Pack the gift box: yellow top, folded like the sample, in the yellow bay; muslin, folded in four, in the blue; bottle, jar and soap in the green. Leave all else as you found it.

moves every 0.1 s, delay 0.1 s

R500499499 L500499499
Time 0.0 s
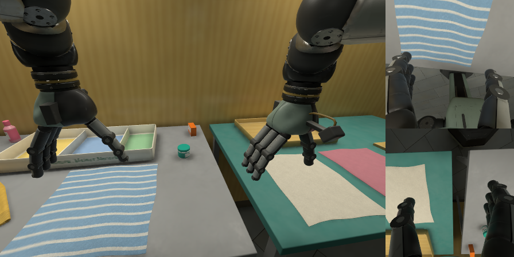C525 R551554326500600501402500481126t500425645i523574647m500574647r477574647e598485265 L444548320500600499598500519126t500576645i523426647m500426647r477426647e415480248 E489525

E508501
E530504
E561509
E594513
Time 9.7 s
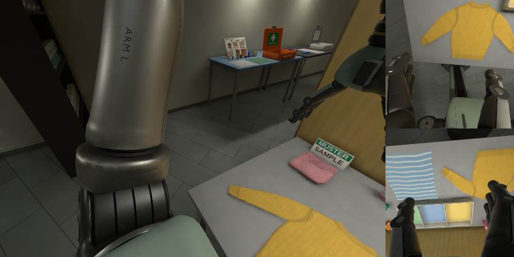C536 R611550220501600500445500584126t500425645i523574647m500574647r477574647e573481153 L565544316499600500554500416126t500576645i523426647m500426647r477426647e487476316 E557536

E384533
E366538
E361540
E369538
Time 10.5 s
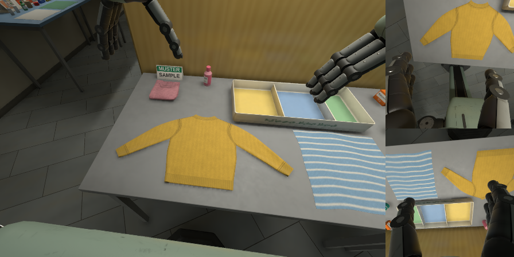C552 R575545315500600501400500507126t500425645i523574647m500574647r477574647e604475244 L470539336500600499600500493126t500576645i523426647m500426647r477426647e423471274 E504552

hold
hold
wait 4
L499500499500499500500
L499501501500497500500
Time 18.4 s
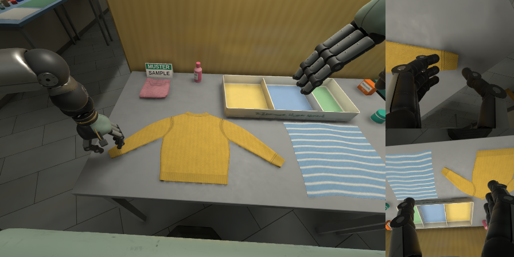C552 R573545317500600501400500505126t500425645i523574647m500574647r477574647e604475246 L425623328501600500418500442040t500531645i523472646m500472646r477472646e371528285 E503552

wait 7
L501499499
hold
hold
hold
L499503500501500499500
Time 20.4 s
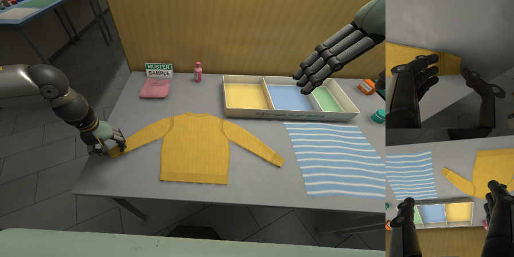C552 R573545317500600501400500505126t500425645i523574647m500574647r477574647e604475246 L424632330505600504418507443040t500530645i523472646m500472646r477472646e368534283 E503552

hold
hold
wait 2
L501500499
hold
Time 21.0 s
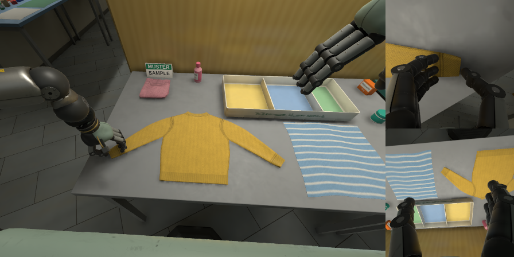C552 R573544317500600501400500505126t500425645i523574647m500574647r477574647e604475246 L424632330505600504418507443040t500530645i523472646m500472646r477472646e368534283 E503552

L500501499
hold
L500501499
hold
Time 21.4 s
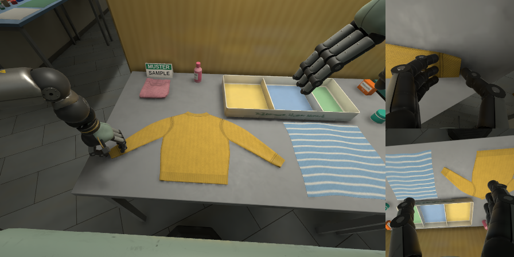C552 R573544317500600501400500505126t500425645i523574647m500574647r477574647e604475246 L424633330505600504418507443040t500530645i523472646m500472646r477472646e368534283 E503552

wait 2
L501499499t500497500i500503500m500503500r500503500
L502499500t500496500i500504500m500504500r500504500
Lt500496500i500504500m500504500r500504500
L502499500t500496500i500504500m500504500r500504500
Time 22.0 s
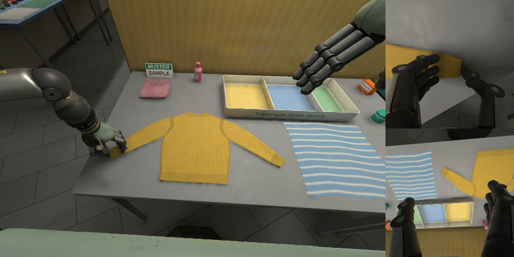C552 R573544317500600501400500505126t500425645i523574647m500574647r477574647e605475246 L425633330505600504418507443035t500527645i523475646m500475646r477475646e368534283 E503552

Lt500496500i500504500m500504500r500504500
L502500500t500496500i500504500m500504500r500504500
L502501500t500496500i500504500m500504500r500504500
L502500501t500496500i500504500m500504500r500504500
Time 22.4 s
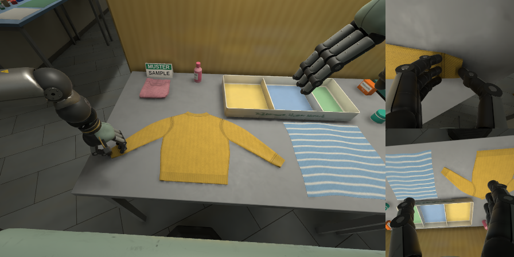C552 R573544317500600501400500505126t500425645i523574647m500574647r477574647e604475246 L425633330505600504418507443026t500523645i523479646m500479646r477479646e369534284 E503552

L502500501t500496500i500504500m500504500r500504500
Lt500496500i500504500m500504500r500504500
L502501500t500496500i500504500m500504500r500504500
Lt500496500i500504500m500504500r500504500
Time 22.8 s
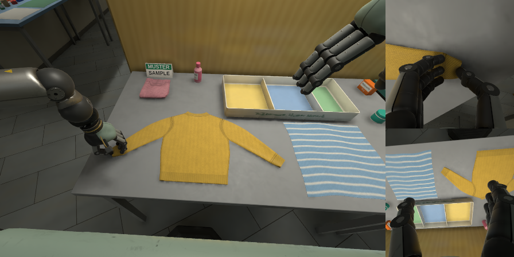C552 R573545317500600501400500505126t500425645i523574647m500574647r477574647e604475246 L426634331505600504418507443017t500519644i523484646m500484646r477484646e369534285 E503552

L502500500t500496500i500504500m500504500r500504500
L502500500i500504500m500504500r500504500
Lt500496500i500504500m500504500r500504500
L501501499i500504500m500504500r500504500
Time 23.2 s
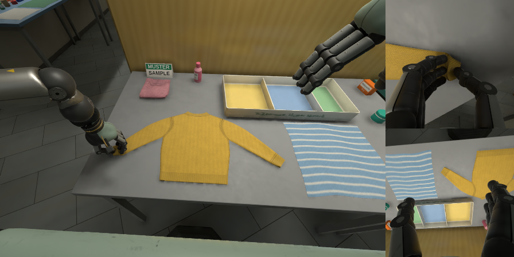C552 R573545317500600501400500505126t500425645i523574647m500574647r477574647e604475246 L426634331505600504418507443009t500515644i523488646m500488646r477488646e370534286 E503552

Lt500496500i500504500m500504500r500504500
L501500499i500504500m500504500r500504500
Lt500496500i500504500m500505500r500505500
Li500504500m500505500r500505500
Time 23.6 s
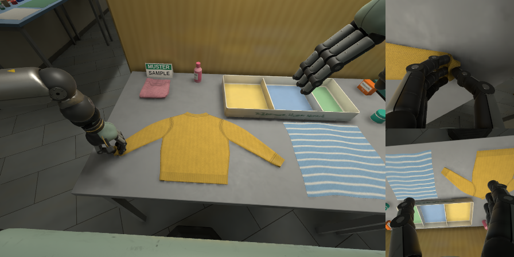C552 R573545317500600501400500505126t500425645i523574647m500574647r477574647e604475247 L427634331505600504418507443002t500512644i523492646m500492647r477492646e370534286 E503552

Lt500496500i500505500m500505500r500505500
Lt500495500i500505500m500506500r500505500
Lt500499500i500502500m500502499r500502500
Lt500489495i500505498m500508497r500505498
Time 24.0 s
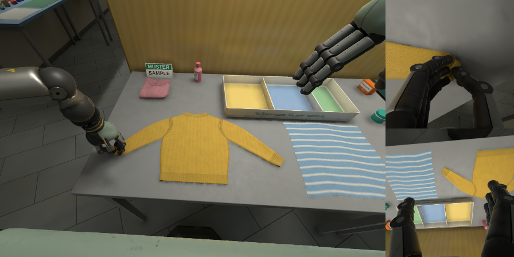C552 R573545317500600501400500505126t500425645i523574647m500574647r477574647e604475247 L427633331505600504418507443001t500511646i523497647m500493648r477497647e370534286 E503552

Lt500479489i500509495m500514494r500510495
Lt500473485i500512494m500518492r500513493
Lm500518492
hold
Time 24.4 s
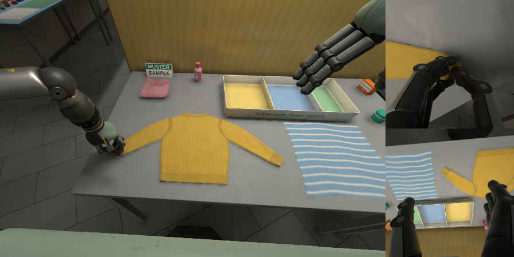C552 R573545317500600501400500505126t500425645i523574647m500574647r477574647e604475247 L427633331505600504418507443000t500509645i523506642m500491648r477508642e370534286 E503552

L500502499r500501500
hold
L500499499
L502497499500501500500r500501500
L504495498499503501500m500522491
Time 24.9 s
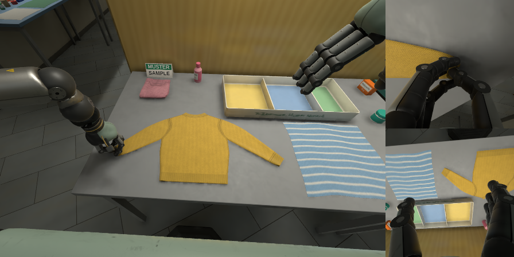C552 R573545317500600501400500505126t500425645i523574647m500574647r477574647e604475247 L427633331505600504418507443000t500505644i523508641m500488649r477510641e369534286 E503552

L506492497499505502500
L507490497499506502500m500525489
L508488497499506502500t500485491i500501500
L508487497498506502500
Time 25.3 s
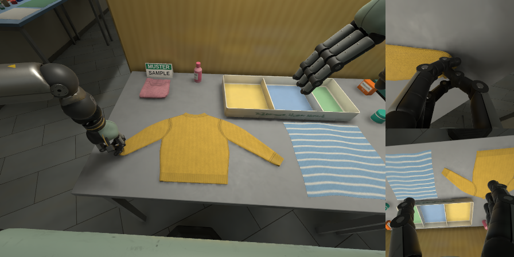C552 R573544317500600501400500505126t500425645i523574647m500574647r477574647e604475246 L429630330503600502414504450000t500499641i523510641m500486650r477511641e372531288 E503552

L508488496498507502500
L509488496499508502500
L511489496499508501500
L512490496500509500500
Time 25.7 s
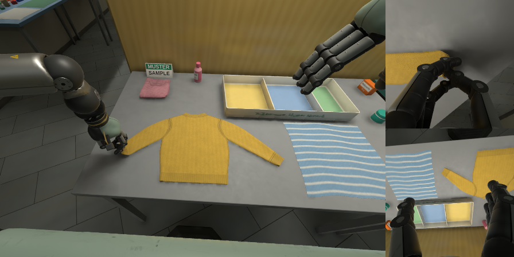C552 R573544317500600501400500505126t500425645i523574647m500574647r477574647e604475246 L433625329501600500409501459000t500499641i523510641m500486650r477511641e375528291 E503552

L512490496500510500500
L513491496500510500500
L514491496500510500500
L514491495500511500500e509490506
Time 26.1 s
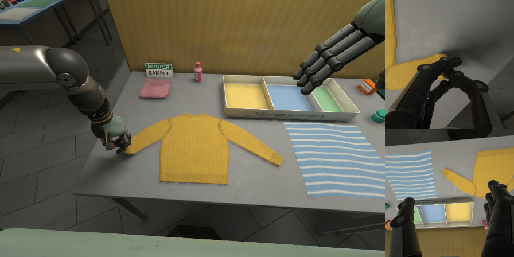C552 R573544317500600501400500505126t500425645i523574647m500574647r477574647e604475246 L438621328501600500404501473000t500499641i523510641m500486650r477511641e378525294 E503552

L514491495500511500500r500501500e510489506
L514490495500511500500
L513490496500511500500
L513491496500511500500
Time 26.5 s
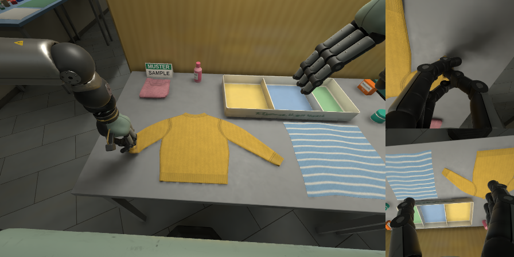C552 R573544317500600501400500505126t500425645i523574647m500574647r477574647e604475246 L444617326500600500401500490000t500499641i523510641m500486650r477512641e382521296 E503552

L513492496500510500500
L512492496500509500500
L511492496500509500500
L511492495500509500500
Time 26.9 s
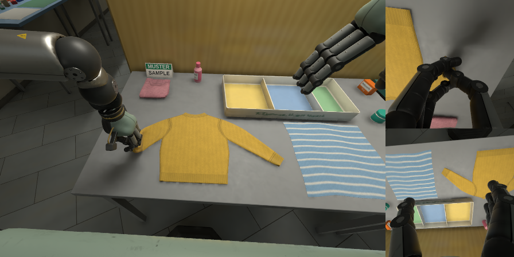C552 R573544317500600501400500505126t500425645i523574647m500574647r477574647e604475246 L449614325500600500400500505000t500499641i523510641m500486650r477512641e385518298 E503552

L510493496500508500500t500486491
L509494497500507499500
L508494497500507499500
L508494497500506500500
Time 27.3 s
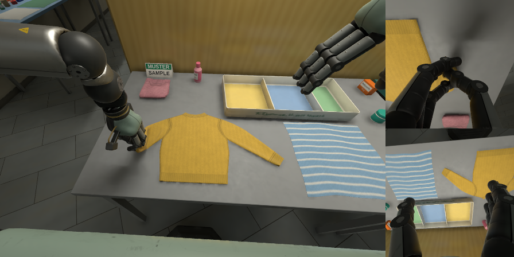C552 R573544317500600501400500505126t500425645i523574647m500574647r477574647e604475246 L453611323501600500401501517000t500499641i523510641m500486650r477512641e387516299 E503552

L507495497500505500500
L507495497500506500500
L505496497
hold
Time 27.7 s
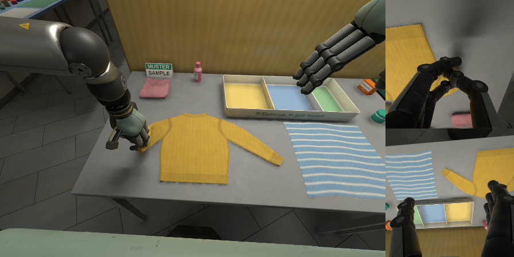C552 R573544317500600501400500505126t500425645i523574647m500574647r477574647e604475246 L457609322501600500403501525000t500499641i523510641m500486650r477512641e390514300 E503552

L500499499
hold
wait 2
L503500498500503500500
L506501497500505500500
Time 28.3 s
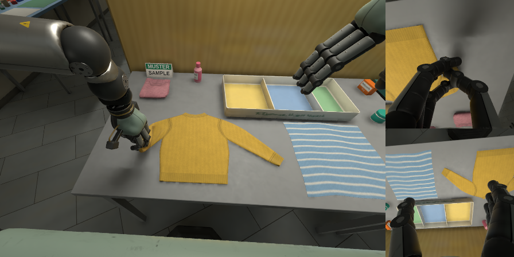C552 R573544317500600501400500505126t500425645i523574647m500574647r477574647e604475246 L457609322501600499403501526000t500499641i523510641m500486650r477512641e390514301 E503552

L508501497501506500500e508495504
L508501497501506500500
L508501497500506500500
L508501496500506500500
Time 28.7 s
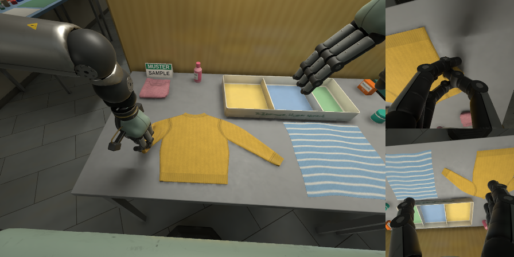C552 R573545317500600501400500505126t500425645i523574647m500574647r477574647e604475246 L460610321501600500406501534000t500499641i523510641m500486650r477512641e393513302 E503552

L509501496500507500500
L510501496500508500500
L511501496500508500500
L511502496500508500500
